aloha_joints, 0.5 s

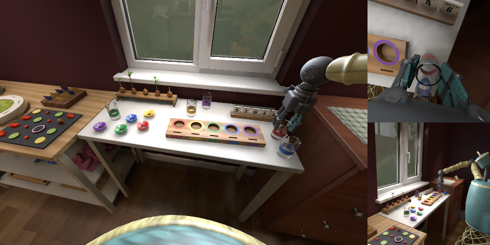R joints 146 45 32 113 -59 -67 42, 666 -298 885, -1 0 -100, 0 -100 0, 50. Torso joints 440. Base. Camera 133 18 1295, 73 17 -67, 23 -97 0
[2.543, 0.781, 0.551, 1.966, -1.023, -1.178, 0.725, 0.45, 0.440, 0.000, 0.000, 0.000]

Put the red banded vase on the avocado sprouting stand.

[2.545, 0.661, 0.653, 1.970, -0.928, -1.187, 0.822, 0.40, 0.441, 0.000, 0.000, 0.000]
